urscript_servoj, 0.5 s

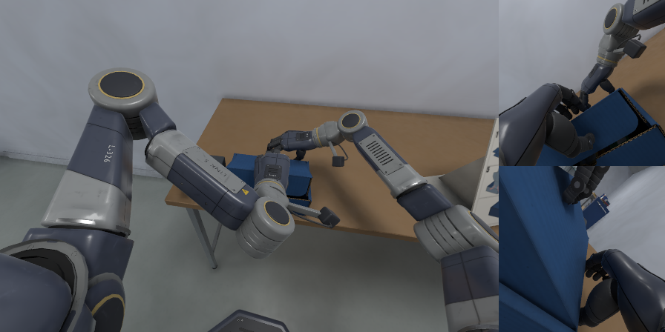R joints 17 73 -65 52 109 -69 -76, 599 23 854, 14 32 -94, -11 95 30, 64, tips 15 7 124, 20 87 125, 4 86 125, -13 87 122, -27 89 109. L joints 12 105 -104 124 32 -102 117, 456 24 929, 53 3 -84, -84 -5 -53, 42, tips 15 -21 123, 21 -76 125, 4 -79 125, -12 -76 121, -28 -77 109. Torso joints 445. Base. Head 13 45. Camera 112 19 1309, 68 16 -71, 23 -97 0
servoj([0.2956, 1.2666, -1.1387, 0.9118, 1.9051, -1.1958, -1.3239]) # right
rq_move(85) # right
set_thumb([0.015, 0.007, 0.124]) # right
set_index([0.020, 0.087, 0.125]) # right
set_middle([0.004, 0.086, 0.125]) # right
set_ring([-0.013, 0.087, 0.122]) # right
set_little([-0.027, 0.089, 0.109]) # right
servoj([0.2053, 1.8279, -1.8199, 2.1628, 0.5629, -1.7887, 2.0458]) # left
rq_move(144) # left
set_thumb([0.015, -0.021, 0.123]) # left
set_index([0.021, -0.076, 0.125]) # left
set_middle([0.004, -0.079, 0.125]) # left
set_ring([-0.012, -0.076, 0.121]) # left
set_little([-0.028, -0.077, 0.109]) # left
set_torso([0.445])
set_base([0.000, 0.000, 0.0000])
set_head([0.2344, 0.7917])

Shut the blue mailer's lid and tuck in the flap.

servoj([0.2956, 1.2687, -1.1375, 0.9120, 1.9063, -1.1996, -1.3254]) # right
rq_move(86) # right
set_thumb([0.015, 0.008, 0.124]) # right
set_index([0.022, 0.087, 0.126]) # right
servoj([0.0940, 1.7667, -2.0171, 2.1699, 0.3766, -1.9200, 2.1914]) # left
rq_move(159) # left
set_thumb([0.016, -0.026, 0.123]) # left
set_index([0.021, -0.073, 0.125]) # left
set_middle([0.004, -0.076, 0.125]) # left
set_ring([-0.012, -0.072, 0.121]) # left
set_little([-0.028, -0.074, 0.109]) # left
set_head([0.2321, 0.7916])
